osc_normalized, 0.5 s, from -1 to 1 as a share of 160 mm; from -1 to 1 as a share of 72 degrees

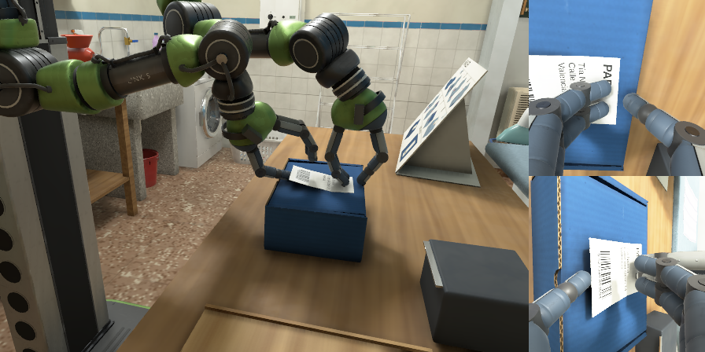R 569 -87 976, 67 41 -62, 64 11 76, 41, tips 0 -33 145, 12 25 146, -12 25 146. L 667 -78 958, 4 -2 -100, 100 4 4, 12, tips 0 15 146, 12 -14 147, -12 -14 147. Base. Camera 666 -734 1206, -22 90 -37, 97 25 3

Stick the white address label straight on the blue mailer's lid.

[-0.060, 0.006, 0.080, -0.011, 0.038, 0.009, -0.10, 0.000, -0.043, 0.004, 0.000, 0.090, 0.001, 0.000, 0.091, 0.001, 0.000, 0.000, 0.000, 0.000, 0.000, 0.000, 0.78, 0.000, 0.000, 0.000, 0.000, 0.000, 0.000, 0.000, 0.000, 0.000, 0.000, 0.000, 0.000]
